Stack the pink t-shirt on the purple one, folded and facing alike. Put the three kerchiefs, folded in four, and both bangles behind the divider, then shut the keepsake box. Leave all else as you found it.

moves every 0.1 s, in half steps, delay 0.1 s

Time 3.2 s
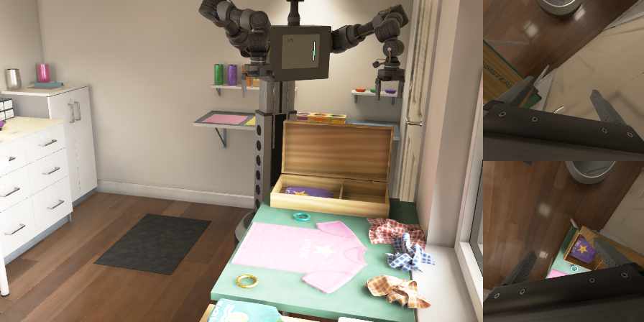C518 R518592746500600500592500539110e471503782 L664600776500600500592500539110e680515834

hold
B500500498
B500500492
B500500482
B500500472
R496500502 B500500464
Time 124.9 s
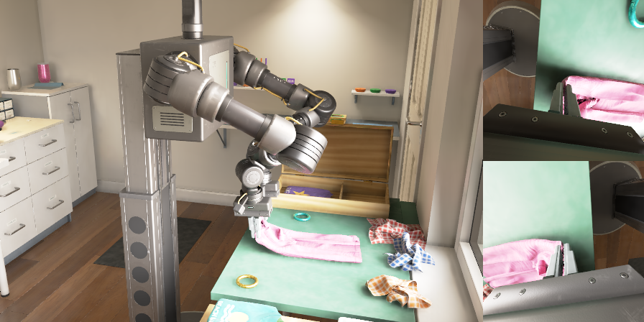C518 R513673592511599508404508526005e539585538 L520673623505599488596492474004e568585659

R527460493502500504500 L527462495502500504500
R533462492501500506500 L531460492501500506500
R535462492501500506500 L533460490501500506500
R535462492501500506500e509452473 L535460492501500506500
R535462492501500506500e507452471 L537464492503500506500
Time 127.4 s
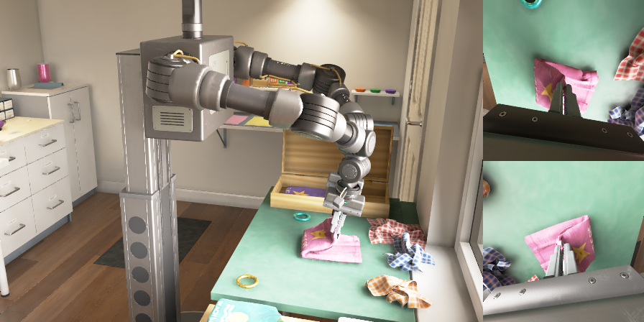C518 R572666578483597515405479524005e544567533 L580666609478597495594520474004e575566661

R535534490502500502500 L535534492
R531536492 L531534494500500502500
R527532495500500502500 L525534493
R521532496 L521532494
R517530496 L517530496
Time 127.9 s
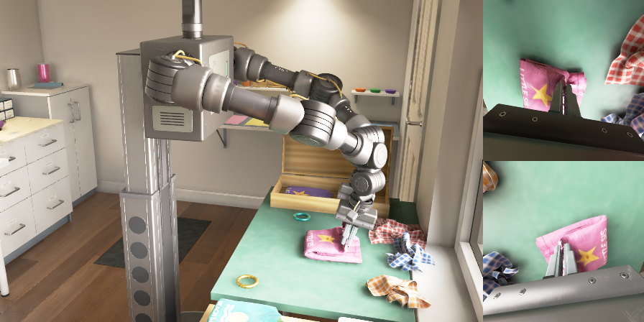C518 R580674576481597516406477524005e544572543 L587674607476597495594522473004e571571653

R515530496 L516528498
R513526495 L514528498502500500500
R512522497 L513522495
R508514499 L506514497
R504508500 L504506498
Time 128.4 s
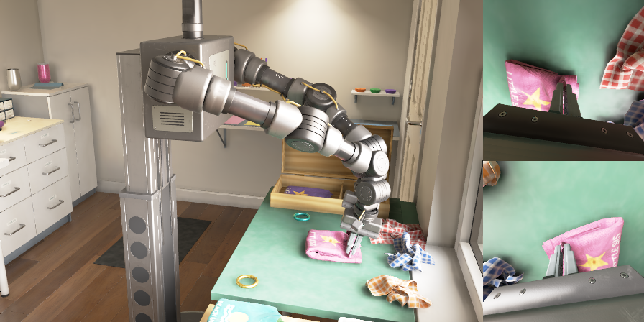C518 R583680575481597516406477524005e543579555 L590680607476597496594522474004e565578643

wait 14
R500500500
hold
hold
R500500500500500500525 L500500500500500500526
hold
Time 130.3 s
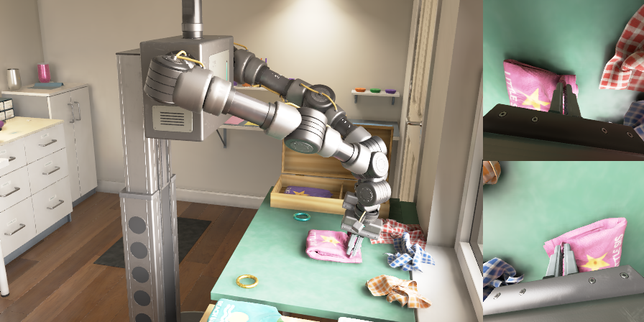C518 R583681575481597516406478524005e542580557 L591681606476597496594522474004e564579642

R502498500 L502500500
R502496498500500498500 L502498500498500498500
R504496498498500496500 L502496498
R506496497499500494500 L506496499498500496500
R513500495497500490500 L513500495497500490500
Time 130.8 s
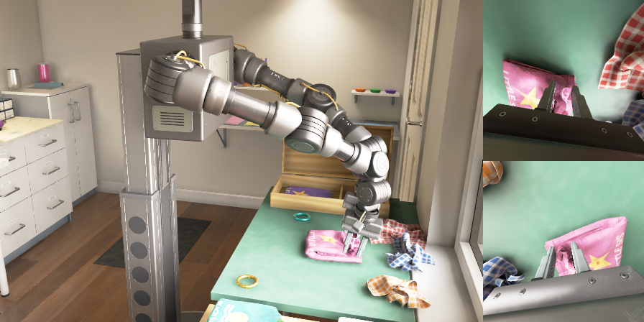C518 R584680575483597515405479524030e543579555 L591680606477597495594521474030e565578643

R521500492496500483500 L521500496496498483500
R527500493494500481500 L525500493494498481500
R529498493494502479500 L527498491494500479500
R527498491494502479500 L527498493494500479500
R525494493496502481500 L525494495494498481500
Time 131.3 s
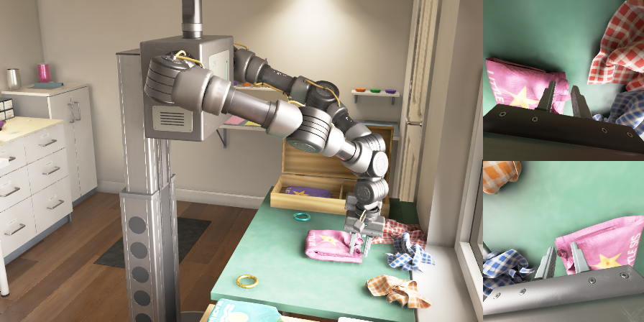C518 R590680574497599511403495525030e543577546 L597680605492599491596506473030e569576651

R517484494498500486500 L517486496495498487500
R508472497499500492500 L510474499497500492500
R500464496 L504464502e518466516
R496460496 L497460506
R481460490 L485460506500500498500
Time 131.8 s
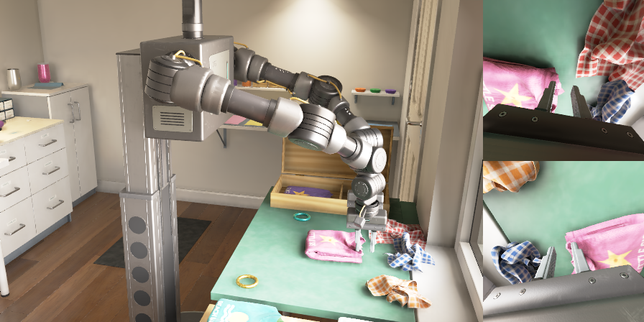C518 R593674572506599509403503526030e544572538 L600675605501599489597496474030e573570657

R468460482 L471464509
R449466472498500502500e492464435 L456468515501500494500
R437468466498500504500 L444474518501500492500
R430470464498500504500 L440474517501500492500
R430470462 L439474519501498492500
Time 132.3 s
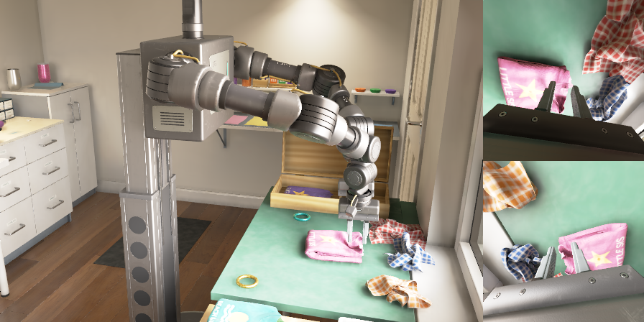C518 R582665566505600508403503526030e541564522 L590666608506599489596492474030e576564667

R430470462498500504500 L440474517501498492500
R430470462 L439476519501500492500
R430472464498500504500 L440474517499500492500
R430472462e472474444 L439474519501500492500e504482504
R432470464498500504500 L440474517501500492500e503482494
